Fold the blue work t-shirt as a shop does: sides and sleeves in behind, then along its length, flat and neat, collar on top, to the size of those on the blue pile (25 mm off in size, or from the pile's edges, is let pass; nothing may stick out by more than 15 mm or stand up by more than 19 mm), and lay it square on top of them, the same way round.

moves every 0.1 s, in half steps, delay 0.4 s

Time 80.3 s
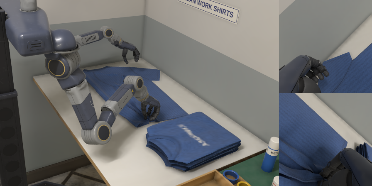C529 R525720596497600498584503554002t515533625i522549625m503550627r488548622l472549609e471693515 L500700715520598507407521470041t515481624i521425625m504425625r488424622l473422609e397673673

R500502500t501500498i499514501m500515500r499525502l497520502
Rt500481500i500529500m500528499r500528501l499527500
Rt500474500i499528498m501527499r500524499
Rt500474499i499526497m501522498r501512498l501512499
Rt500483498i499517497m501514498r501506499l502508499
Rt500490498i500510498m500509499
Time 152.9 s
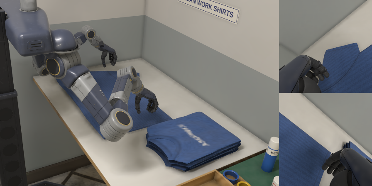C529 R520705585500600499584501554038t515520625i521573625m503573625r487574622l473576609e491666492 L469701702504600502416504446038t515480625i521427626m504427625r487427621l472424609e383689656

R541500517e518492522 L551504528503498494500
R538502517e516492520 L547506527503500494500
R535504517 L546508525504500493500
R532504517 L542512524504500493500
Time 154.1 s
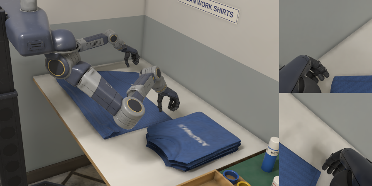C529 R546708596500600499584501554038t515520625i521573625m503573625r487574622l473576609e501662506 L502707720513599508417515447038t515480625i521427626m504427625r487427621l472424609e404676669

hold
R499498499
hold
R499500499 L500498500
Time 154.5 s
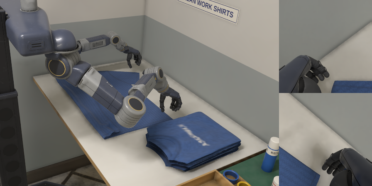C529 R548708598500600500584500554038t515520625i521573625m503573625r487574622l473576609e502662508 L505708722515599509417517447038t515480625i521427626m504427625r487427621l472424609e407674669

R499506501 L501500501500504503500
R497510503 L503502503498506504500
R498512504e503500506 L503504503497506506500
R498514504e503500506 L503506503496506507500
R498516504e498504507 L504508502496508507500
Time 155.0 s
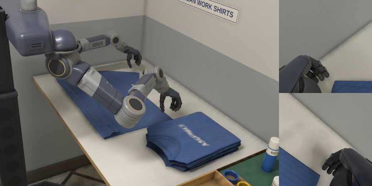C529 R548709598500600500584500554038t515520625i521573625m503573625r487574622l473576609e502662508 L505709722514599509417517447038t515480625i521427626m504427625r487427621l472424609e407674669

R497516503e498506507 L504510504496508507500
R497516503 L503514503497508508500
R499518501 L501516501497510508500
R499518501 L503516503496510507500
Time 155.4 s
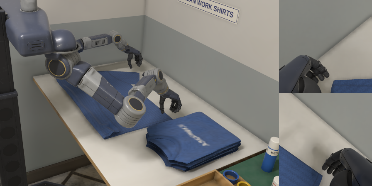C529 R548712599500600500584500554038t515520625i521573625m503573625r487574622l473576609e502662508 L506710723510599506414512451038t515480625i521427626m504427625r487427621l472424609e409671670

R497516500 L501518501496508507500
R499516499 L500518500498508507500
R499516499 L500518497498506504500
R499514499500500503500 L499518499498502504500
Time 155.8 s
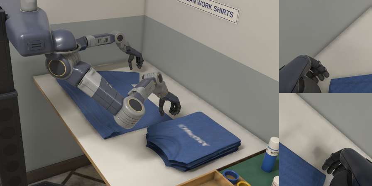C529 R548716599500600500584500554038t515520625i521573625m503573625r487574622l473576609e502664510 L507714724504600502410505457038t515480625i521427626m504427625r487427621l472424609e414667671

R499512499 L497520497
R499510499 L499518499
R497508500 L496514498
Rm501501500 L497504497500500500500
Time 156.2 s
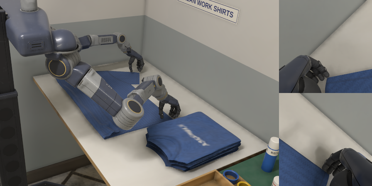C529 R548720600500600500584501554038t515520625i521573625m503573625r487574622l473576609e501666510 L507718724500600500408500462038t515480625i521427626m504427625r487427621l472424609e419663671

hold
Lt500499499i500499499
Ri501500500 Lt501499499
R496504498t500505500i500495500m500496500r500495500l500494500 L496504498t501494500i500505500m500505500r500504500l500506500
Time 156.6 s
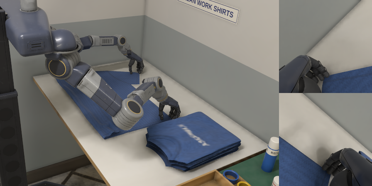C529 R548721599499600500584501554037t515520625i521573625m503572625r487574622l473576609e500666510 L507721724499600500408499462037t515480625i521428626m504427625r487427621l472424609e421662670

R494504497 L493504496t500495500i500504500
R493504496t500506500m500496500r500495500 L490504495m500505500r500504500
R492504494t500505500i500495500m500496500r500495500l500495500 L489504494t500495500i500505500m500505500r500504500l500505500
R492504494t500505500i500495500m500496500r500495500l500495500 L489504494i500504500m500505500r500504500l500505500
R492504494t500505500i500495500m500496500r500495500 L489504497t500497500m500505500r500504500l500505500
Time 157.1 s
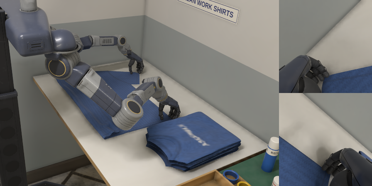C529 R548721599499600500584501554034t515522625i521571625m504571625r487571622l473573609e500666511 L507721724499600500408499462033t515478624i521429625m504429625r487429621l472427609e421662670

R492504494t500505500i500495500m500496500r500495500l500496500 L489504497t500496500i500504500m500505500r500504500l500505500
R492504494t500505500i500495500m500496500r500495500l500496500 L487504495t500497500i500504500m500505500r500504500l500505500
R492504494t500505500i500495500m500496500r500495500l500496500 L489504494t500497500i500504500m500505500r500504500l500505500
R492504494t500505500i500495500m500496500r500495500l500496500 L489504494t500497500i500504500m500505500r500504500l501505500
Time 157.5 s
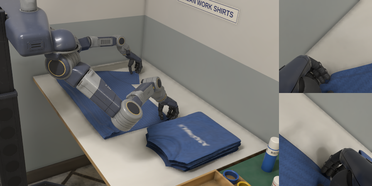C529 R547721599499600500584501554023t515527625i521565625m504566625r487565622l473566609e500667510 L506721723499600500408499462022t515472624i521435625m504436625r487434621l472434609e419664670

R493504496t500504500i500495500m500496500r500495500l500496500 L490504495i500504500m500505500r500504500l501505500
Rt500504500i500494500m500496500r500495500l500496500 Lt500498500i500504500m500505500r500504500l500505500
Rt500504500i500494500m500496500r500494500l500496500 Lt500498501i500504500m500505500r500504500l500505500
Rt500505500i500493499m500496500r500494500l500496500 Lt500497501i500504500m500505500r500504500l500505500
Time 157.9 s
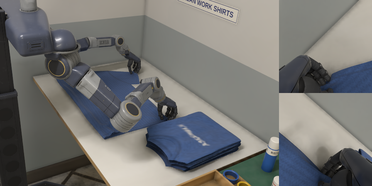C529 R545721598499600500584501554012t515534624i521560626m504561625r487559622l472562609e499667508 L504721723499600500408499462012t515467624i521439625m504442625r487439621l472440609e417666670

Rt500506500i500493499m500496500r500494500l500495500 Lt500497500i500504500m500505500r500504500l500505500
Rt501507499i500493498m500495500r500495500l500495500 L496504498t500494500i500505500m500506500r500505500l500505500
Rt501502499m500495500l500495500 Lt500493500i500506500r500505500
Ri500497499m500494500l500496500 Lt500498499i500506499r500505500
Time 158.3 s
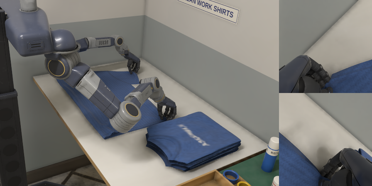C529 R545721598499600500584501554004t515537625i521555626m504557625r487553622l472557609e499668508 L504721722499600500408499462004t515465624i521443625m504447625r487443621l472446609e416667670

Rm500494499 Li500508498m500502499r500505500
Rt501505499m500498499 Lt502479493i499510496m500507496
R497506497t502520493i499490496m500496497 Lt504464485i498516492m501510494
Rt504533485i498483492m500493495e504494502 Lt506454477i497521489m501513493
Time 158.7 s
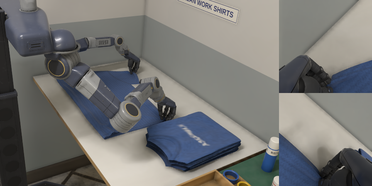C529 R545721598499600500584501554001t514537625i521552626m504553626r487547622l472551609e499668508 L504721722499600500408499462001t515464626i521446627m504450627r487449621l472451609e416666670

Rt506542478i497477489m501489494
Ri497478489 Lm500514492
hold
Rt505540478i497477489
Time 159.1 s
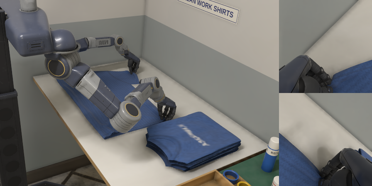C529 R545721598499600500584501554000t515538625i522551626m504552626r487547622l472549609e499668508 L504721722499600500408499462000t516463625i524449626m504451626r487453621l472452609e416666671

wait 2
Rm499487493
L497502497
R499502499 L497494497
R497498497 L496486498
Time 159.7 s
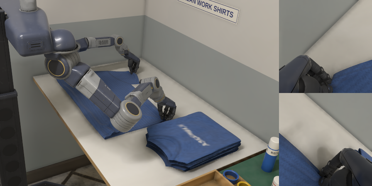C529 R545721598499600500584501554000t515540625i522552626m506552626r487547622l472549609e499667508 L504721722499600500408499462000t516461625i522448626m505451627r487453621l472452609e416666670

R497494497 L496476498
R497488497500500497500 L494468497500500497500
R497484497 L493464496
R497484497501500499500 L492466494501500499500e487496510
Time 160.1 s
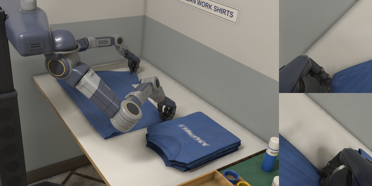C529 R545721598499600500584501554000t516540625i522552626m509552626r487547622l472549609e499667508 L504720722499600500408499461000t516461625i522448626m504451627r487453621l472452609e415667671

R497484497501500499500 L492466494503498497500
R497486497502500496500 L492466494502498496500
R494486497 L490466493500498497500
R493486496503500497500 L487466493500498497500
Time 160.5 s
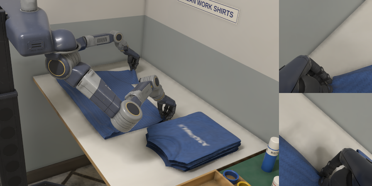C529 R545719597500600500584500554000t516540625i522552626m509552626r487547622l472549609e499666507 L503714722500600500408500461000t516461625i523447626m504451627r487453621l472452609e413667671

R493486496504500496500 L487468493502498496500
R493488496 L487474493502498496500
R494490497500500497500 L489478491
R497492497 L490484495500498500500
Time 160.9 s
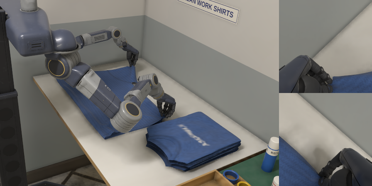C529 R544716597502600501584498554000t516540625i522552626m509552626r487547622l472549609e499666506 L501707721502600501408503460000t516461625i523447626m504451627r487453621l472452609e409668673

R497496497501500499500 L494490497
hold
hold
hold
